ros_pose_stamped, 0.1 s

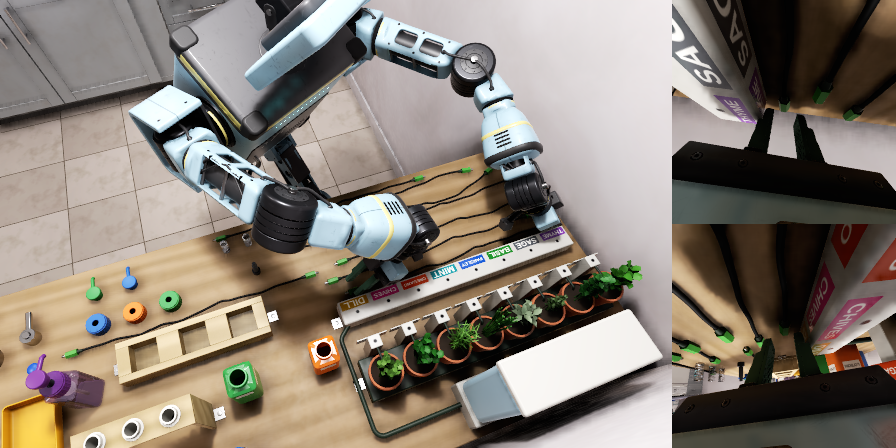R 492 -170 895, -21 -64 -74, 95 -30 -1, 27. L 738 304 895, 40 53 -75, -80 60 0, 28. Base. Camera 684 -471 1833, -31 36 -88, 73 68 2
right_pose: {position: {x: 0.4925, y: -0.1696, z: 0.8947}, orientation: {x: 0.751, y: 0.554, z: -0.292, w: 0.209}}
right_gripper: {position: 0.0274}
left_pose: {position: {x: 0.7378, y: 0.3039, z: 0.8949}, orientation: {x: -0.416, y: 0.836, z: 0.160, w: 0.318}}
left_gripper: {position: 0.0281}
base: {forward: 0.0000, left: 0.0000, turn_left: 0.000}

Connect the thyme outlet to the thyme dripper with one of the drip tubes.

right_pose: {position: {x: 0.4925, y: -0.1696, z: 0.8797}, orientation: {x: 0.751, y: 0.555, z: -0.292, w: 0.209}}
left_pose: {position: {x: 0.7378, y: 0.3039, z: 0.8799}, orientation: {x: -0.416, y: 0.836, z: 0.160, w: 0.319}}
base: {forward: -0.0002, left: 0.0000, turn_left: 0.000}
